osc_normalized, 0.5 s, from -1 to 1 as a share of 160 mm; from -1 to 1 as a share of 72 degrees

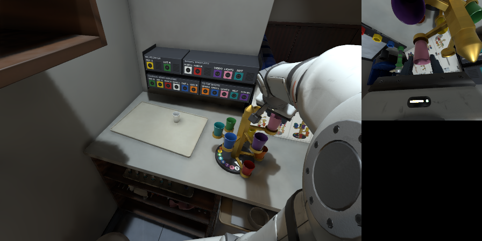R 422 -247 268, 31 -52 -80, 86 51 0, 43. Base. Head -6 39. Camera 9 141 621, 77 -8 -63, -11 -99 0

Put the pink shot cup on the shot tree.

[-0.004, 0.000, -0.082, 0.000, 0.000, 0.000, 0.31, 0.000, 0.000, 0.000, 0.000, 0.000]
